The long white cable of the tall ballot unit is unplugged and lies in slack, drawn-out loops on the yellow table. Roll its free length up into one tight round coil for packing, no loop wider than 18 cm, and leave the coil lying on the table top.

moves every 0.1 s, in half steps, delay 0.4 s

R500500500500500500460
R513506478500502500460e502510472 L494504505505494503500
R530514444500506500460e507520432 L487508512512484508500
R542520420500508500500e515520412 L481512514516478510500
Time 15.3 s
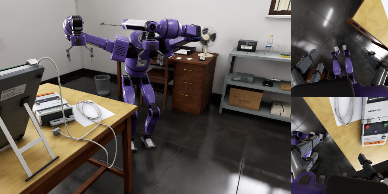C524 R392584598500600500404500472128e360551670 L508590599500600500404500471128e586542630

R546520416499510501500e522512414 L479512513519476510500
R546518419497510500500e526510421 L479510516519476510500
R545518418497508500500 L479506519519476510500
R545520418497508500500 L478506517519476510500
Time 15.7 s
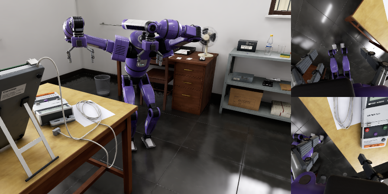C524 R396586590500600500403500474128e360553663 L506591601496600506407498464128e586543629

R545522418496508501460 L478504514519476510500
R543524422496508501460 L478502514521476508500
R541524426497508500460 L479502513521476506500
R538530432497508500460 L478502511521476506500
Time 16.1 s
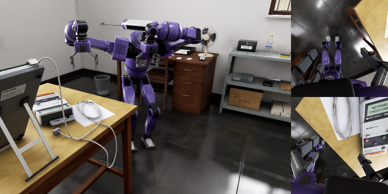C524 R406590572500600500402500481122e367555644 L501593605487597518415499447128e585546628

R535534437497508500467 L477500510522476507500
R532538442497508500500e536496463 L478498509522476507500
R530540447497506500500 L478496509521476506500
R530540449497506500500 L478494509522474504500e503504500
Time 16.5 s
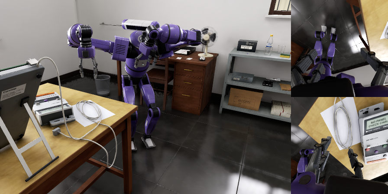C524 R416595555500600499401500487055e376555629 L497594608477593530427504432128e585549627

R529544451497506500500 L478494506522474504500
R529546451497506500500 L479494503522476504500
R529546451497506500500 L479494503524476503500
R529546451497506500500 L479492500524476503500
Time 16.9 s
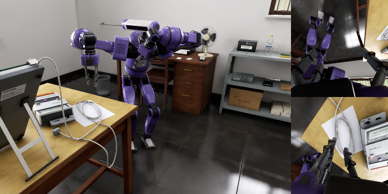C524 R423604543500600499400500493031e385555619 L492593610467586539440513421128e585552626

R527544452497506500500 L479490500524476503500
R529544451497506500500 L479490500524476503500
R529544451497506500500 L479490497525476502500
R521534463 L486492496520482501500
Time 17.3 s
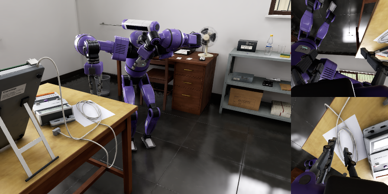C524 R430613532500600498400500498031e395557611 L487592610457577546456527414128e585553625

hold
hold
L499500501
R500500500500502500492
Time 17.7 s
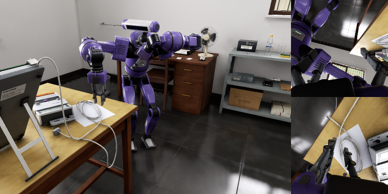C524 R436623522500600497400500502031e406560603 L482590610447568551471543414128e585556624

R502520493500496500500 L495498497507494502500
R502550487500488500500 L488492495517484501500
R501570483500486500500 L482488492524478500500e500500500
R501572483500484500500e522518489 L479488489527476500500
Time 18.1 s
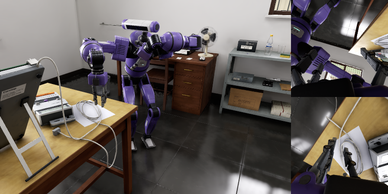C524 R437623521500600497400500502031e408561602 L482589610446566551473544414128e585557624

R499562487499488501500e518516490 L481486487527476500500
R501546492 L484488488530478500500
R500542497 L484486485530478500500
R500540497e509508495 L484488482527478500500
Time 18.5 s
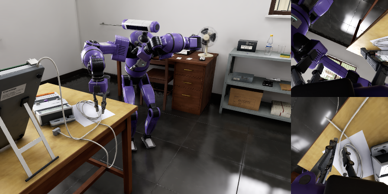C524 R437635518500600497400500494023e411565600 L479588608439559553483555418128e585557624

R501528499e509502495 L489490488520484501500
R501512499499500499500 L496496496
hold
L497502497500500500500
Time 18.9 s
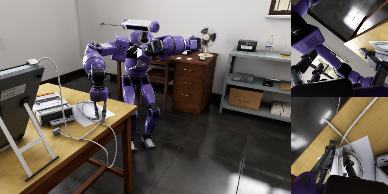C524 R437645517500600497400500490023e414569599 L475585605430547553496572431128e585559623

R497510500499500501477
hold
hold
hold
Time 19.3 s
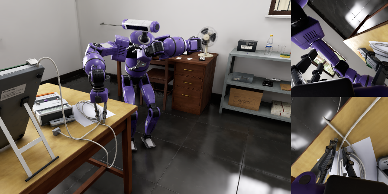C524 R438647517501600497400501490023e415569598 L474584604427544553499576435128e585560623

hold
hold
hold
hold
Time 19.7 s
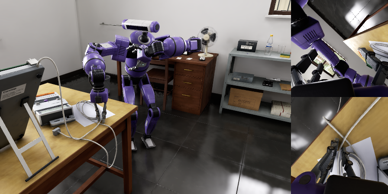C524 R438647517501600496400501490010e415569598 L474584604427544553499576435128e585560623

R494486502 L494496490513490499500
R494464505 L488490481526482499500
R496446511500502497500 L486488478531480499500
R498442515502502496500 L487488477531480499500
R496442520500502494500 L489488475531480499500
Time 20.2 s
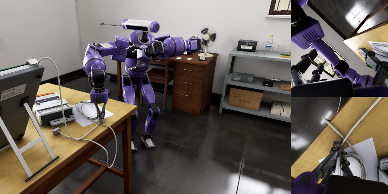C524 R438647517501600497400500490003e415569598 L474584604427543552500577436128e585560623

R494442524501504492500 L489490472530480500500
R494438529501506489500 L489490472530480500500
R495438534499506487500 L490490471531480499500e500500500
R494438535499506487500 L492490470531480499500
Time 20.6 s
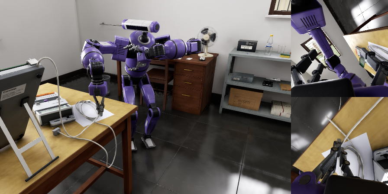C524 R437636519502600496400502491003e410564601 L471581599419532549509590457128e585563623

R492436536501506486500 L493492468531482499500
R492436536501506486500 L494494466533482501500
R494436535501506486500 L495492464533482501500
R493438538501506486500 L496494466533482501500
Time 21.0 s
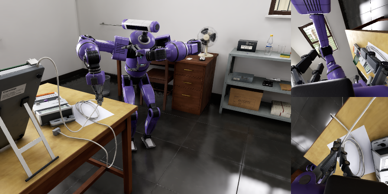C524 R436622526510599494401510495003e401557607 L469579592412521543514597481128e585564622

R493438538501506486500 L497496463531482502500
R493438538501506486500 L498498462531484502500
R493438538500506484500 L501498462533484501500
R492440539500506484500 L502498460534484502500
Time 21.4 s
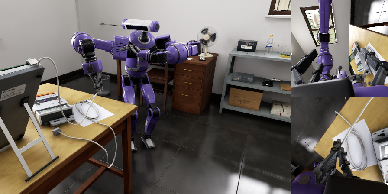C524 R434608534520598493402520500003e391554615 L468577585407512535515599508128e585566622

R490442540500506484500 L504500459534484502500
R490444543500506484500 L503502458534484502500
R490446546500506484500 L505502458534484502500
R490444546500506484500 L505502458532484503500e504506502
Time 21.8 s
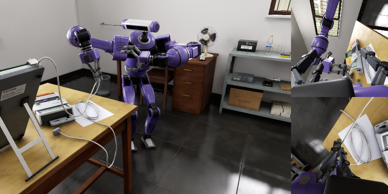C524 R432594542531595491405531505002e383553623 L468577576403503525512593534128e585568622

R490444546500506484500 L508504461531486505500e499500499
R490446546502506485500 L504504475520492501500e500502500
R490446546501506483500 L501500492506496500500e500500500
R489446545500506484500
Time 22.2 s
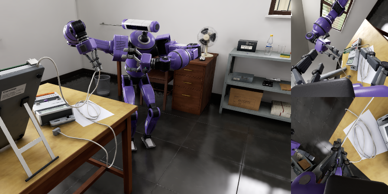C524 R430582552541590488410542509002e375554632 L469577567401496513504581558128e586571622

R490448543501506486500
R494468527501504492500
hold
L500500500
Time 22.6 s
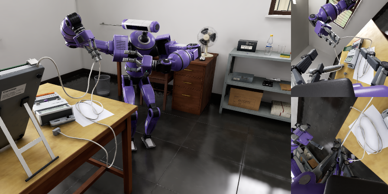C524 R427570562551585486416553513002e369557639 L469578563400493507500574567128e585571622

hold
hold
hold
hold
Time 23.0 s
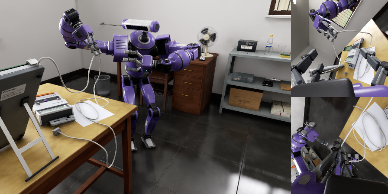C524 R426564567555582484419557515002e366559643 L469578563400493507500574567128e586571622

hold
hold
hold
hold
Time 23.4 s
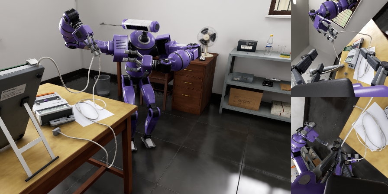C524 R426564567555582485419557515002e366559643 L469577563400493507500574567128e586571622

hold
hold
hold
hold
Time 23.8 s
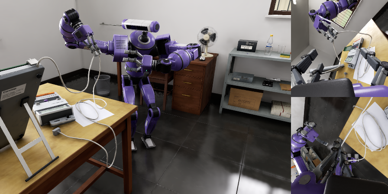C524 R426564567555582484419557515002e366559643 L469577563400493507500574567128e586571622

hold
hold
hold
hold
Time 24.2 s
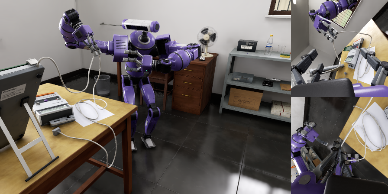C524 R426564567555582484419557515002e366559643 L469577563400493507500574567128e586571622

hold
hold
hold
hold
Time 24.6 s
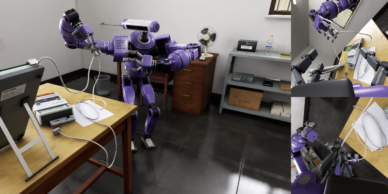C524 R426564567555582484419557515002e366559643 L469577563400493507500574567128e586571622

L495500497500500500460
L471496480497502497460
L444492461498502494460
L429490453496502493500
L429492453496502493460
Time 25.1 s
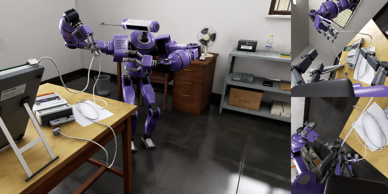C524 R426564567555582484419557515002e366559643 L469577563400493507500574567128e586571622

L432490459498500494460
L433492466498500494460
L432496477497500497460
L431498489499498499460
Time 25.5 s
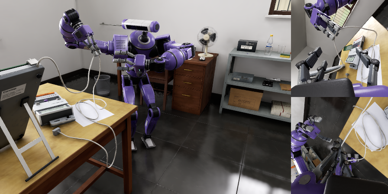C524 R426564567555582485419557515002e367559642 L458576554400498510505576565096e573569616

L434500497500498500460
L442498503500498500473
L464500505
hold
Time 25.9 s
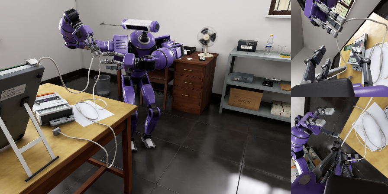C524 R426564567555582484419557515002e367559642 L443575548401501511508576564076e553569611

hold
hold
hold
hold
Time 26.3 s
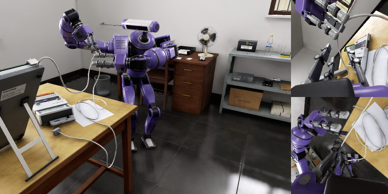C524 R426564567555582485419557515002e367559642 L432574548401502510508576564047e544569610

L480500502500500500495
L460500503
L450502507
L456502507
L474500504
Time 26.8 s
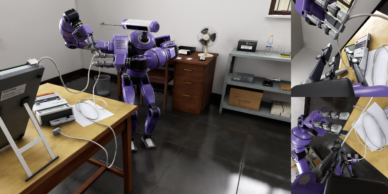C524 R426564567555582484419557515002e367559643 L433574548401502510508576564041e544569610

hold
hold
hold
L500500500500500500464
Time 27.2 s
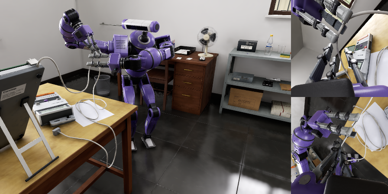C524 R426564567555582485419557515002e367559642 L424575549401502510508576564036e536570610

hold
hold
hold
hold
L500500500
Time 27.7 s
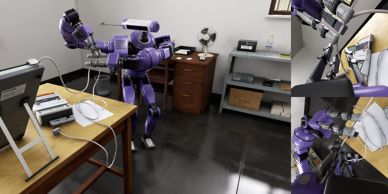C524 R426564567555582484419557515002e367559643 L423575549401502510508576564036e535570610

hold
hold
hold
R500500500500500500536
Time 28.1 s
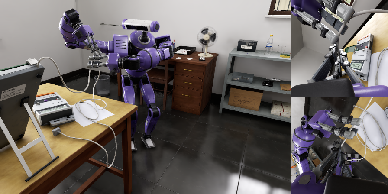C524 R426564567555582485419557515002e367559643 L423574549401502510508576564003e535570610

hold
hold
hold
hold
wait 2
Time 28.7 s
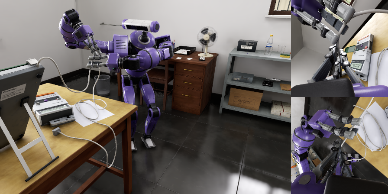C524 R426565567555582485419557515007e367559642 L423575549401502510508576564003e535570610

hold
R497496500
R494494502
R487486503500500500525
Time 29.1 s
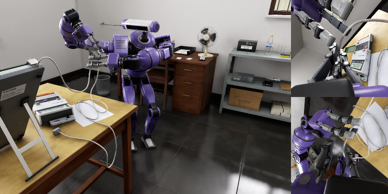C524 R426564567555582485419557515038e367559642 L423575549401502510508576564002e535570610

R478478506
R473476508500500497500
R465478509500502497500
R456486507499506493540e490504519
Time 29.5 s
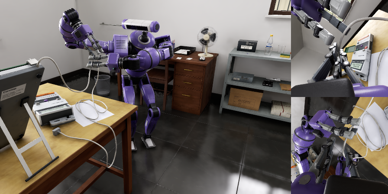C524 R426564567555582485419557515038e367559642 L423575549401502510508576564002e535570610

R449500505498508489540 L501498501497500500500e499490499
R443514505498510486537 L500494503496502498500
R443520505498512483500 L501488504493504495500
R445528504498514480500 L504490507490506495500
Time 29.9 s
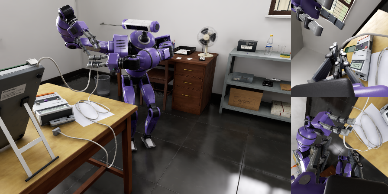C524 R419558569557581484421559516066e366559643 L423575549401502510508577564001e535570610

R453534501498514480500 L505486506488508495500
R472542498498512483500 L507486507488508495500
R495548494498512483500 L507484507488508495500
R515556490500514484500 L507484507488506492500
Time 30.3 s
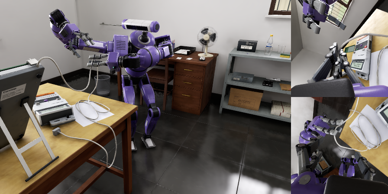C524 R406562570564573478430568521108e362563651 L423573550401504512511579560001e534568610

R526560487500514484500 L504484507488506492500
R532562488500512484500 L504486507488508495500
R533564486500512484500 L505486506488508495500
R528550489499510490500e496516522 L505490506490506495500
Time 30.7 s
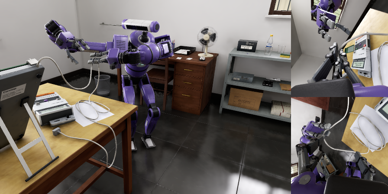C524 R402571569571563470442577527108e358570661 L424570551402510517517584551001e532564611

R513524497499504496500
R503504500
hold
hold
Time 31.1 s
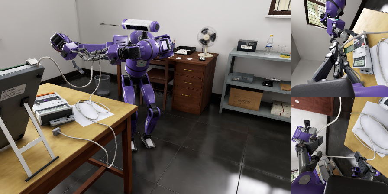C524 R409585566575555463454583532108e356577667 L425567553403516521524588542000e529561612

R505526490496486501500 L500498500
R508550482494470502500 L500498500
R513560478494466502500
R520556480494472502500
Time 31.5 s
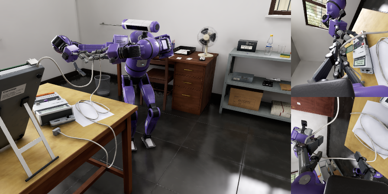C524 R410587565575554463455584532108e355578669 L426567553404517521524588541000e529560612

R531550483494478502500
R542544484497484503500e512480462
R552538483499492501500
R558534484499496501500
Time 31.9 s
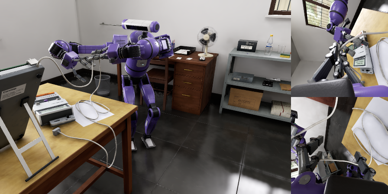C524 R412597562581554476449584519108e357578661 L425567553404517521524588541000e529560612

R559526488
R557518492
R550504496
R540492502
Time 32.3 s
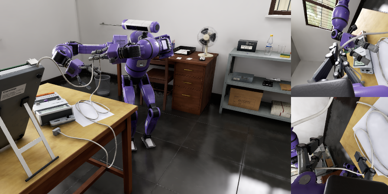C524 R422606558582554484447584511108e360575653 L426566553404517521524588541000e529560612

R526476512
R515466516
R507464520
R504464523e493500519
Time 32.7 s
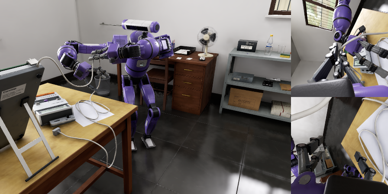C524 R434609557582555484446584511108e361573648 L426566553404517521524588541000e529560612

R503464524
R504466526
R504466526
R504468523
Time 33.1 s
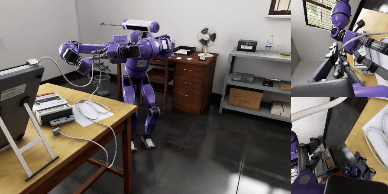C524 R437602561582555483446584511108e360574650 L426566553404517521524588541000e529560612

R502482514
hold
hold
hold
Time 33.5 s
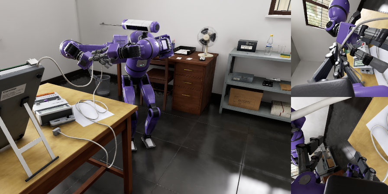C524 R437595566582555483446584511108e359575654 L426566553404517521524588541000e529560612

R500498500
hold
hold
hold
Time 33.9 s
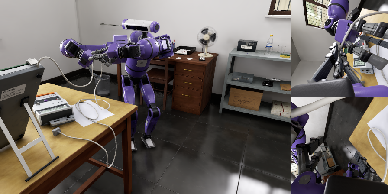C524 R437593567582555484447584511108e359575655 L426566553404517521524588542000e529560612

hold
hold
hold
hold
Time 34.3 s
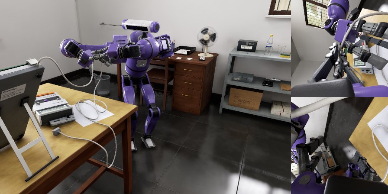C524 R437593567582554484447584511108e359575655 L426566553404517521524588542000e529560612

hold
hold
hold
hold
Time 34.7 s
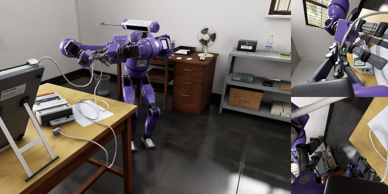C524 R437593567582554484447584511108e359575655 L426566553404517521524588541000e529560612

hold
L499500499
L499500490
L498500483500500500536
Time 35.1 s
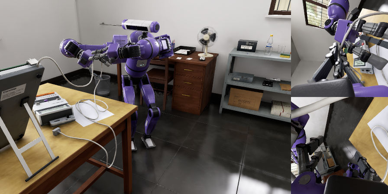C524 R437593567582554484447584511108e359575655 L426566553404517521524588542000e529560612

L497502487
hold
hold
hold
hold
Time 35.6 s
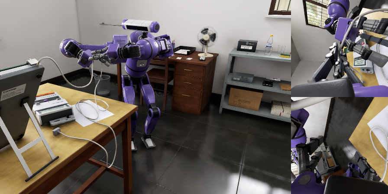C524 R437593567582554484447584511108e359575655 L426566551404517521524588542000e525562612

hold
hold
L504498499
L526494493
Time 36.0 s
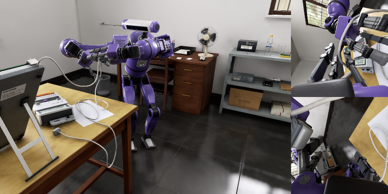C524 R438593567582554484447584511108e359575655 L425566551404517521524588542033e523562613

L549492489
L562490488501498501500
L561492491505498503540
L560494495511496506540
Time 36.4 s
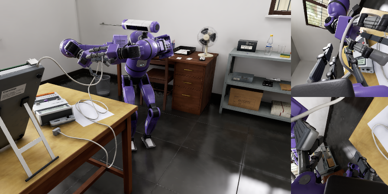C524 R437593567582554484447584511108e359575655 L426566551404517521524588541036e523562613

L560500498518492508540
L561500500523488511540e598504502
L561500502526488514531e593504509
R500494500 L559502504526488514500e588510513
